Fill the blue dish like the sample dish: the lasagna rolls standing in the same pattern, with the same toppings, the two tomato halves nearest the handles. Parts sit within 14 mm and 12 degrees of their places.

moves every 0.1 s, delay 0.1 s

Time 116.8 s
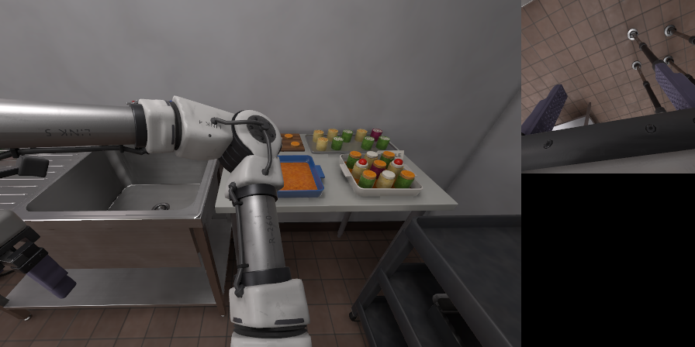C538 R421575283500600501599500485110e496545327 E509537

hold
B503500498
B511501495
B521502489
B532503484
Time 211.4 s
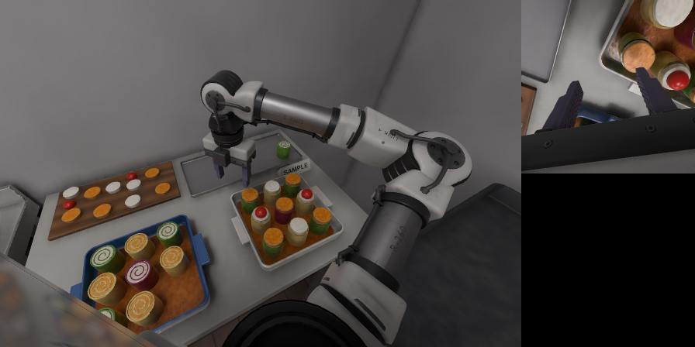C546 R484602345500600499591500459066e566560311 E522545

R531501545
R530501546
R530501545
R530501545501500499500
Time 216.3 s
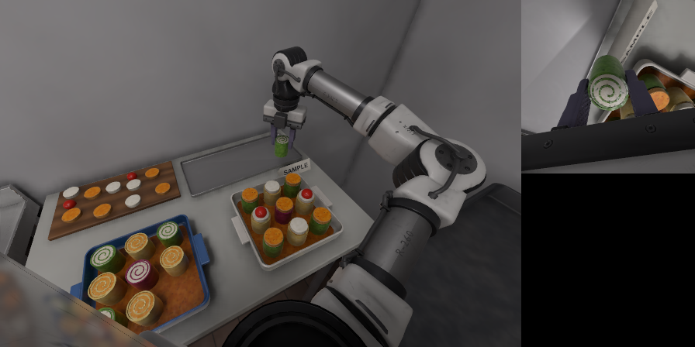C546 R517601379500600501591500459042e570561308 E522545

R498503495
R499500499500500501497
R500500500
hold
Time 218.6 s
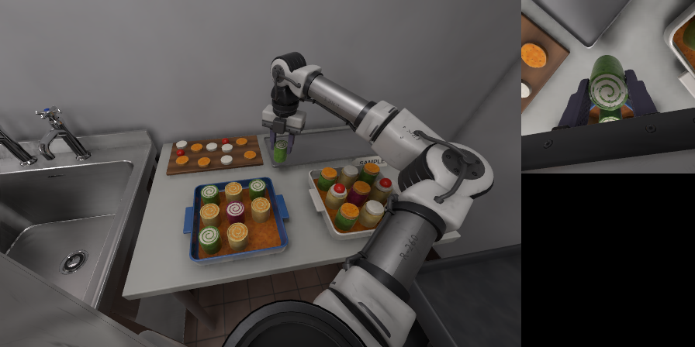C546 R516602376500600500591500459041e572562306 E522545

hold
R499492494
R497485486500501500500
R494485472500503500500
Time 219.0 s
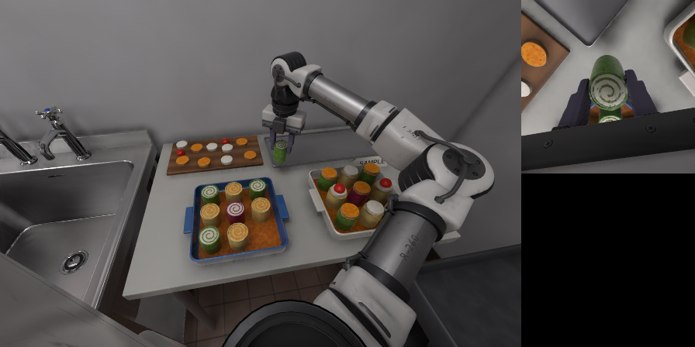C546 R516601375500600500591500459041e572561306 E522545

R492490459500504500500
R491493452500504500500
R490495449499504500500
R490497449499504501500
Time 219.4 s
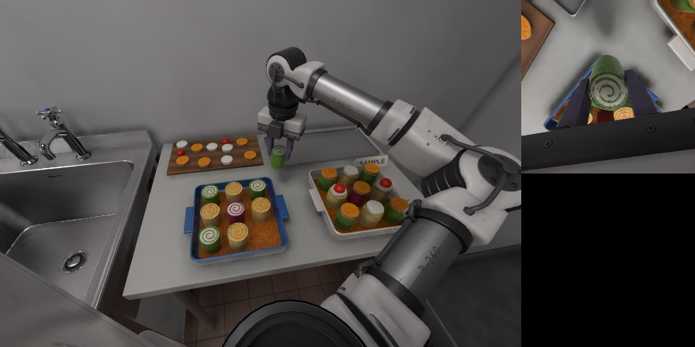C546 R513596360500600501589500455041e577558298 E522545

R490499449500505501500
R489501449500505500500
R489503449499504500500
R489508449499504500500
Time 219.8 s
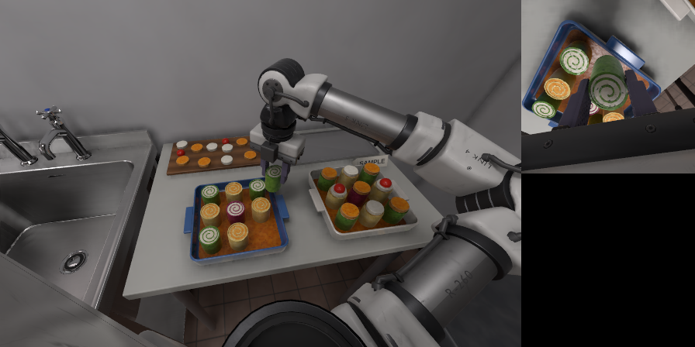C546 R508596338500600501586500449041e583556289 E522545

R490513452499504501500
R493518464499504501500
R495520477499503500500
R497514489
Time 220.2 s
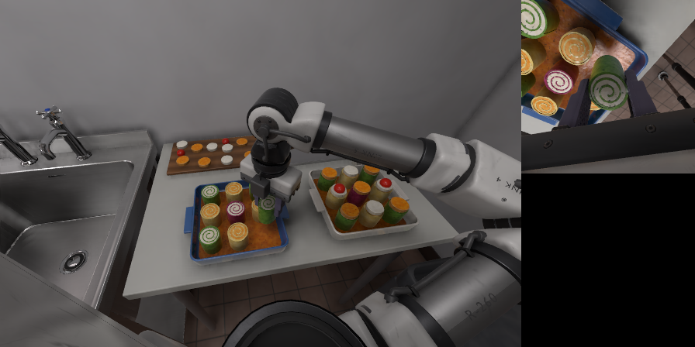C546 R505601319500600500583500444041e587557282 E522545

hold
hold
hold
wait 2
R501499500
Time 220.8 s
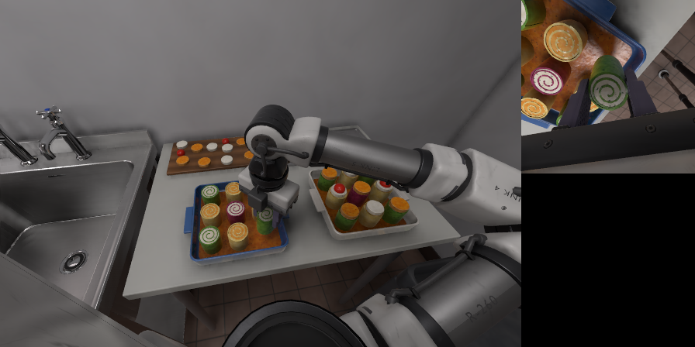C546 R504605316500600500582500443041e587558281 E522545

hold
hold
hold
R500510500
R500519500
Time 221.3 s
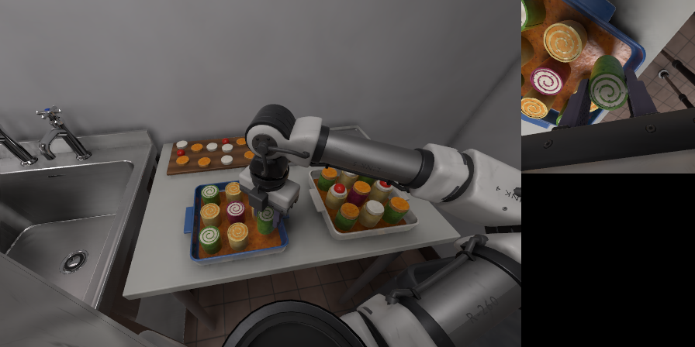C546 R504605316500600500582500443041e588558281 E522545

R500524500
R500524500
R499521500e501505501
R500516500
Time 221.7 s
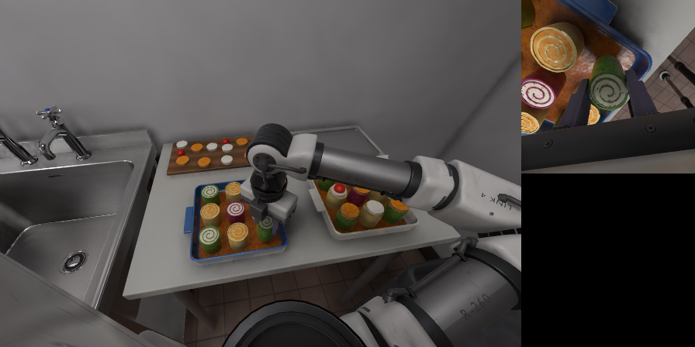C546 R504614316500600500582500443041e588562282 E522545

R500511500
R500507500
R500503500
hold
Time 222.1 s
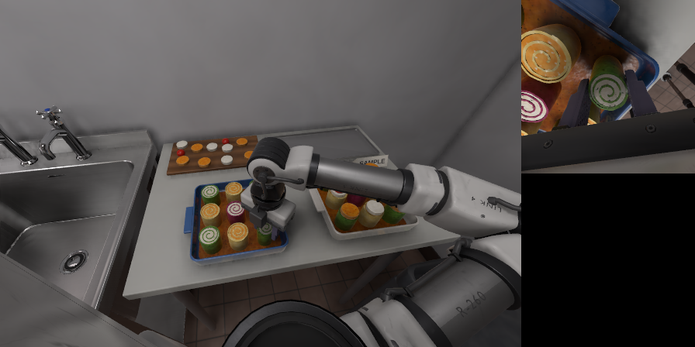C546 R504620316500600500582500443041e588563282 E522545

hold
R500500501500500500525
hold
R500500500
hold
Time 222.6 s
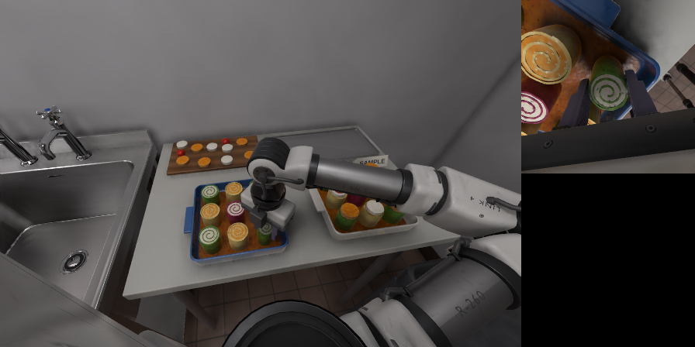C546 R504620316500600499582500443041e588563282 E522545

hold
hold
hold
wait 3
R500488500
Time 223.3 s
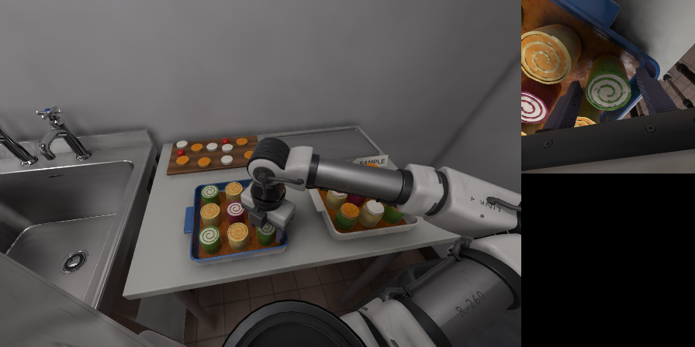C546 R504620316500600500582500443066e588563282 E522545

R500474501
R500464507500501500500
R498461515
R495471531500502500500
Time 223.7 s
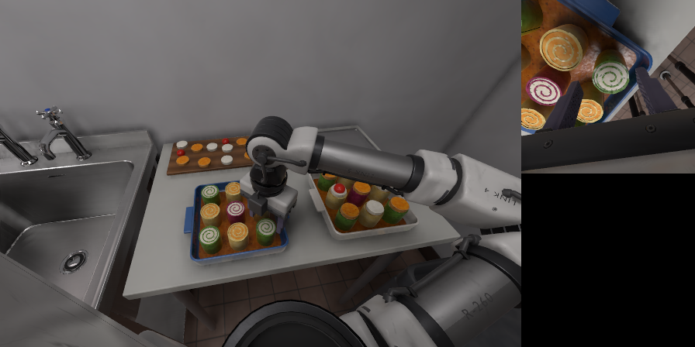C546 R504608318500600500582500442066e588559282 E522545

R493485545500502500500
R492494552500503500500
R491498552500503500500
R492500552
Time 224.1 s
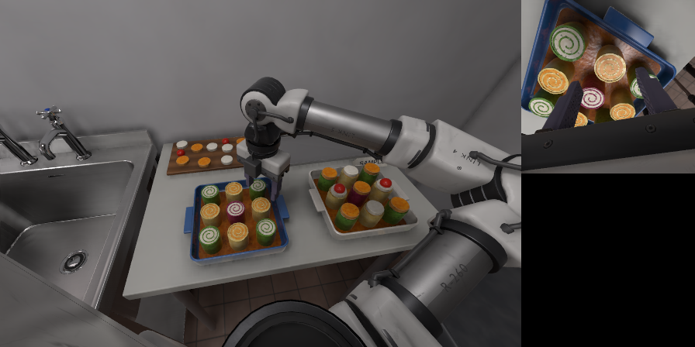C546 R501601337500600499579500439066e581555291 E522545

R492501553500502500500
R492501553501503500500
R492501553501503499500
R492503553501503499500
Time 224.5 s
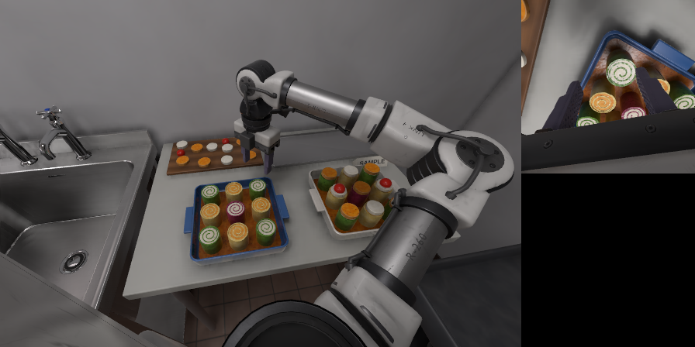C546 R497601359500600499577500436066e571555304 E522545

R491505553501503500500
R491509552501502500500
R492513551501502500500
R493522547501503500500
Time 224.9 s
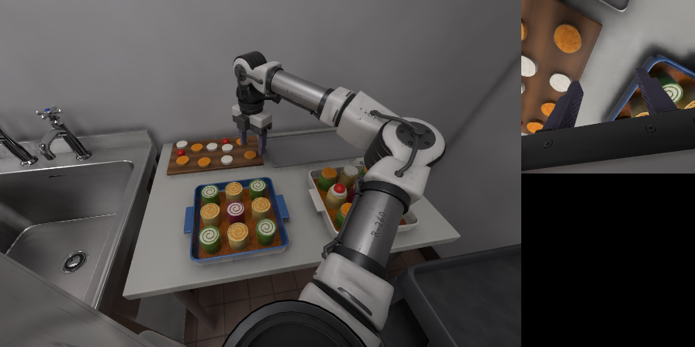C546 R493603382500600499575500434066e559557317 E522545

R494530541501503500500
R496534527501502499500
R498532514
R499520505501501500500
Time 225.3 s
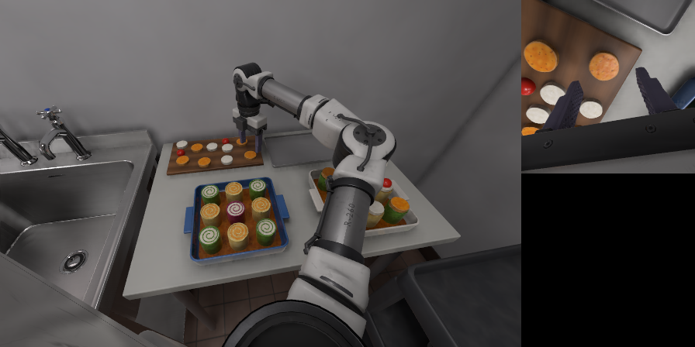C546 R491615396500600500572500431066e548563325 E522545

hold
hold
hold
R500510501500500500495
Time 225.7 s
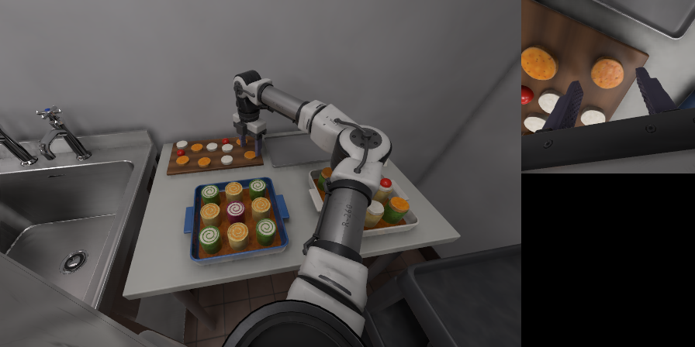C546 R491618397500600500572500430066e547566326 E522545

R501519501
R501519500
R500513499
R500506500
